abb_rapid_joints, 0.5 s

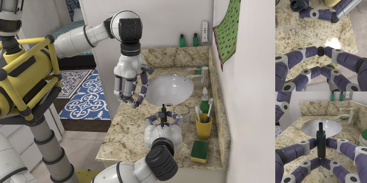R joints 50 26 -29 76 -69 81 -153, 806 -113 975, -5 96 -27, 100 5 -1, 16, tips 29 -20 234, 29 22 234, -29 7 234, -29 -11 234. L joints 104 4 -83 72 110 -101 136, 658 -87 1077, -13 -5 -99, -44 -89 10, 13, tips 29 18 234, 29 -20 234, -29 -9 233, -29 9 233. Torso joints 562. Camera 909 -918 1657, -21 82 -53, 98 16 -14
T_ROB_R: MoveAbsJ [50.4,26.5,-29.0,76.5,-68.7,81.0,-152.7], vmax, fine, tool0;
T_ROB_R: g_MoveTo 16.0;
T_ROB_R: Set_thumb [29.5,-20.0,233.7];
T_ROB_R: Set_index [29.5,21.6,233.6];
T_ROB_R: Set_middle [-29.5,7.3,233.8];
T_ROB_R: Set_ring [-29.5,-11.3,233.7];
T_ROB_L: MoveAbsJ [104.5,3.7,-83.4,72.2,109.7,-101.0,135.9], vmax, fine, tool0;
T_ROB_L: g_MoveTo 12.5;
T_ROB_L: Set_thumb [29.5,17.8,233.8];
T_ROB_L: Set_index [29.5,-20.3,233.6];
T_ROB_L: Set_middle [-29.5,-9.4,233.1];
T_ROB_L: Set_ring [-29.5,9.3,233.1];
Set_torso [561.9];

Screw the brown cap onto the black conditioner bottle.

T_ROB_R: g_MoveTo 1.2;
T_ROB_R: Set_thumb [29.5,6.2,221.3];
T_ROB_R: Set_index [29.5,-18.4,213.6];
T_ROB_R: Set_middle [-29.5,-30.7,211.5];
T_ROB_R: Set_ring [-29.5,26.8,212.4];
T_ROB_L: MoveAbsJ [104.2,5.4,-81.1,64.5,110.5,-96.7,146.6], vmax, fine, tool0;
T_ROB_L: g_MoveTo 0.0;
T_ROB_L: Set_thumb [29.5,-9.8,220.8];
T_ROB_L: Set_index [29.5,19.6,213.6];
T_ROB_L: Set_middle [-29.5,26.5,212.1];
T_ROB_L: Set_ring [-29.5,-26.6,212.2];
Set_torso [561.0];
